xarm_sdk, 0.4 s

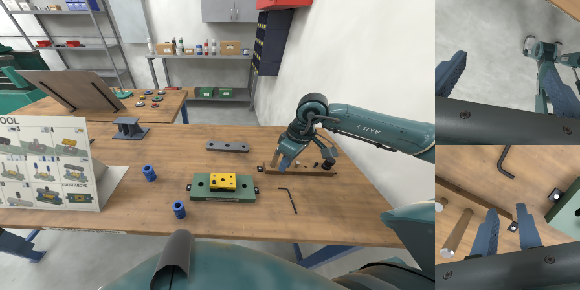R 373 -308 102, 0 1 -100, -47 88 1, 23. L 272 389 134, 0 0 -100, 0 -100 0, 97. Base. Head -13 41. Camera 111 -18 475, 73 -16 -66, -22 -98 0
right.set_servo_cartesian([373.3, -307.6, 102.2, 179.6, 0.0, -151.7])
right.set_gripper_position(175)
left.set_servo_cartesian([272.3, 389.1, 134.0, -179.8, 0.0, 0.0])
left.set_gripper_position(749)
base.move(0.0, 0.0, 0.0)
head.move(-12.6, 41.3)

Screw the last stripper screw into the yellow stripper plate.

right.set_servo_cartesian([373.5, -400.0, 101.5, 180.0, 0.3, -108.2])
base.move(0.0, 0.1, 0.0)
head.move(-12.5, 41.3)
